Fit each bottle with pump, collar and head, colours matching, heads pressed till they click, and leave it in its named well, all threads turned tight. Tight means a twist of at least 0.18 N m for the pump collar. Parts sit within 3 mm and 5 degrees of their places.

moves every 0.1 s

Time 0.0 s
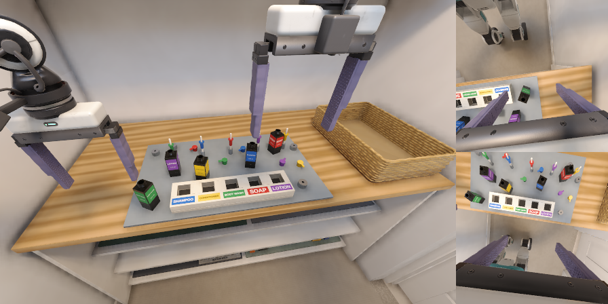C540 R529544319500600500599500517128e595489284 L429577317500600500401500483128e382522260 E491540

hold
B500500498
B500500491
B500500483
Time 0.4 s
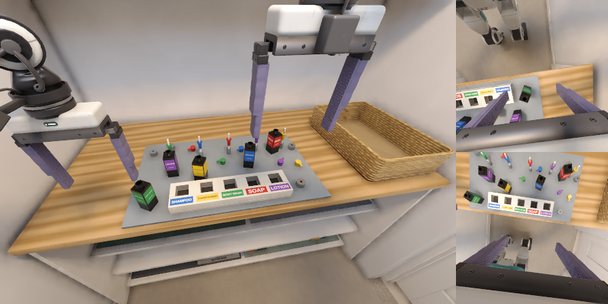C540 R529544319500600500599500517128e594489284 L429577317500600500401500483128e382522259 E491540

B500500474
R501500500 B500500466
L501500501 B500500458
B500500450
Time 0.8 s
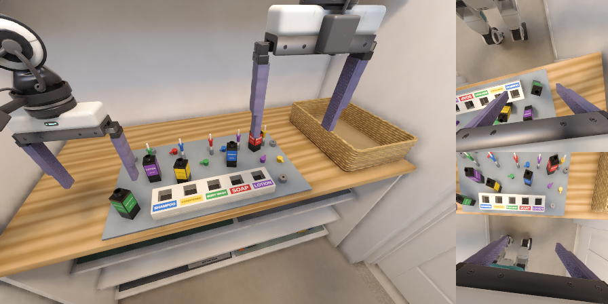C540 R529544319500600500599500517128e594489285 L430577317500600500401500483128e381522257 E491540

R501500500 B500500444
B500500438
B500500433
L501500500 B500500428
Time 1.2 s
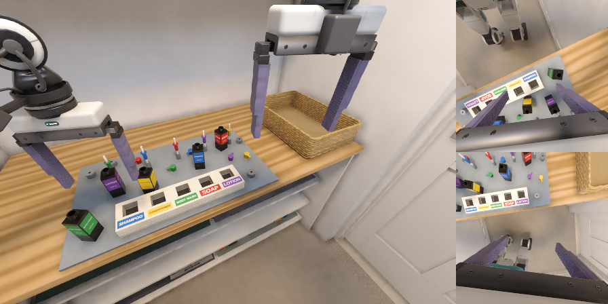C540 R530544319500600500599500517128e593489286 L430577317500600500401500483128e381522256 E491540

B500500424
B500500422
B500500420
B500500419
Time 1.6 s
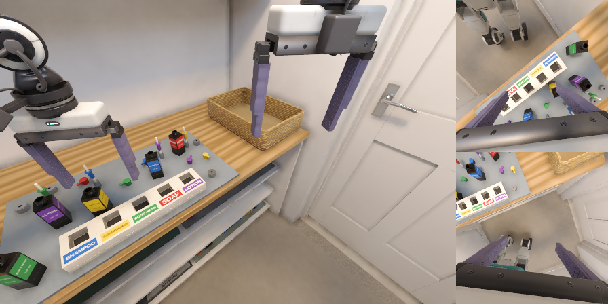C540 R530544319500600500599500517128e593489286 L430577317500600500401500483128e381522256 E491540

B500500419
B500500420
B500500422
B500500425
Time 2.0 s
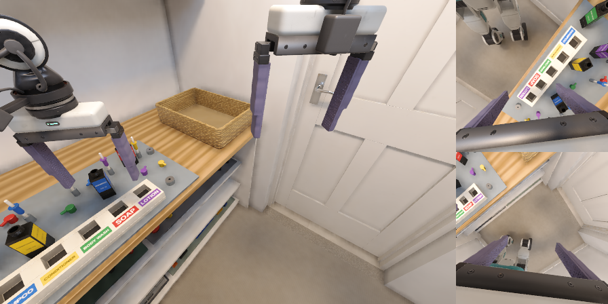C540 R530544319500600500599500517128e593489286 L430577317500600500401500483128e381522256 E491540

B500500428
B500500433
B500500439
B500500445
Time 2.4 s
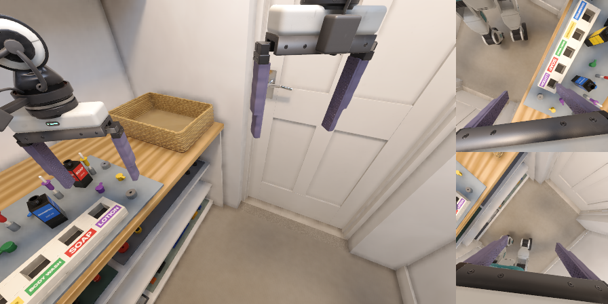C540 R530544319500600500599500517128e594489285 L430577317500600500401500483128e381521257 E491540

B500500451
B500500458
L499500500 B500500466
B500500474
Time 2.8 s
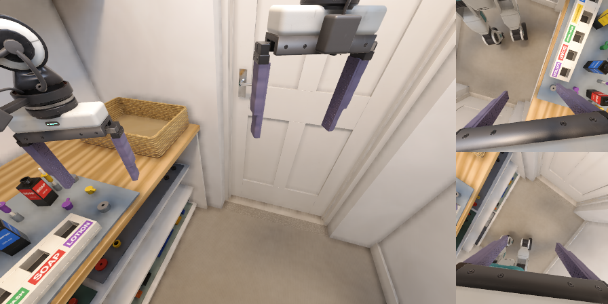C540 R530544319500600500599500517128e594489284 L430577317500600500401500483128e382521259 E491540

R499500500 L499500499 B500500483
R498500500 L499500499 B500500491
B503500499
B511500504
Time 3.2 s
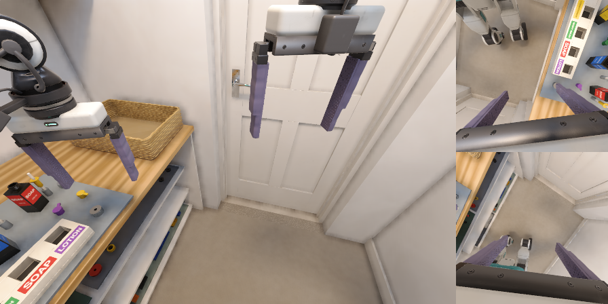C540 R529544319500600500599500517128e595489283 L429577317500600500401500483128e382522260 E491540

B522500508
B534500512
B544501515
B551501518
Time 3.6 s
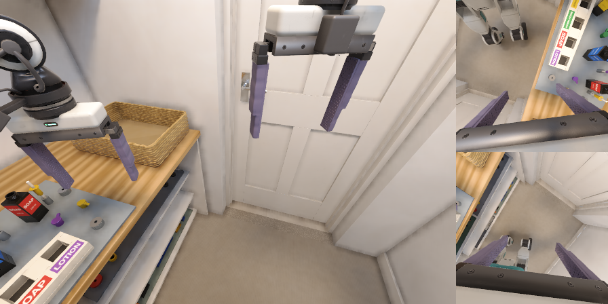C540 R529544319500600500599500517128e596489280 L429577317500600500401500483128e382522258 E491540

B557501520
B562501522
B565501523
B565501523
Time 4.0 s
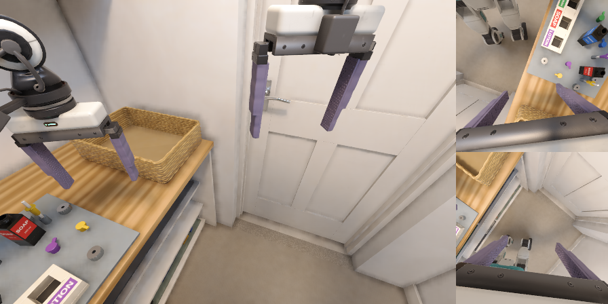C540 R529544319500600500599500517128e596489279 L429577317500600500401500483128e383522257 E491540

B563502522
B560502521
L499500499 B555501519
B549500517
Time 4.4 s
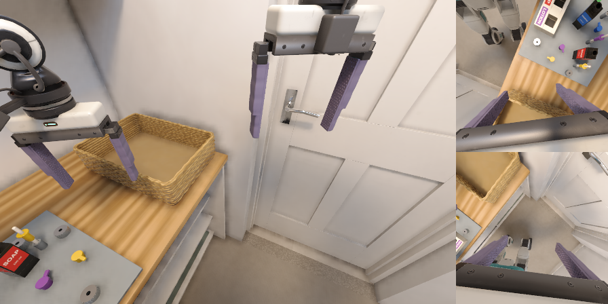C540 R529544319500600500599500517128e596489280 L429577316500600500401500483128e383522257 E491540

L501499499 B540500514
B530501511
B520501507
B509500504
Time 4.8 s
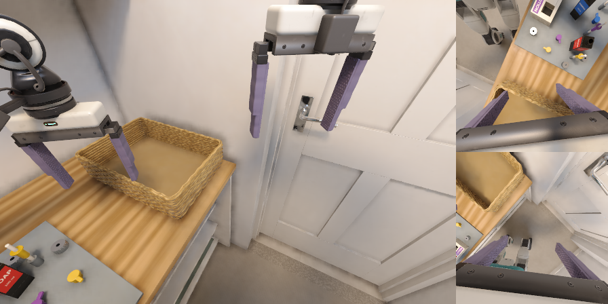C540 R529544319500600500599500517128e595489283 L430577316500600500401500483128e382522259 E491540

B501500506
B499500516
B500500530
L498501501 B500500543
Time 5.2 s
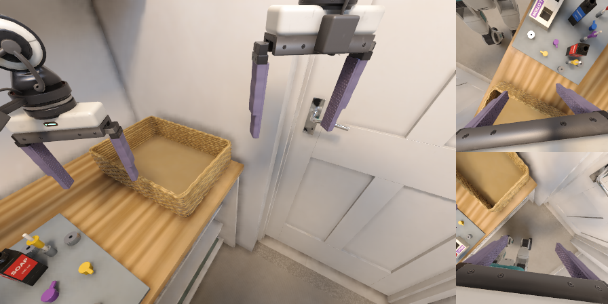C540 R529544319500600500599500517128e596489282 L429577316500600500401500483128e383522262 E491540

L498501500 B500500554
R499500499 B501500562
B501500569
R499500501 B500500573
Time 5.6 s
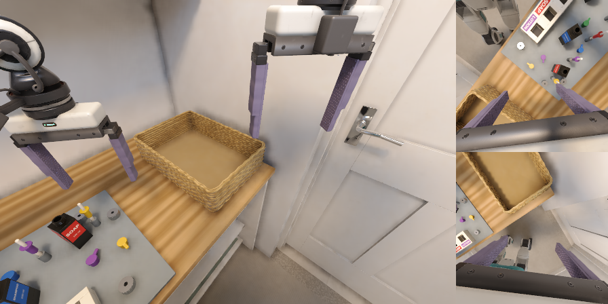C540 R529545319500600500599500517128e597489281 L429577316500600500401500483128e383522263 E491540

B500500574
B500500572
B500500568
B500500562
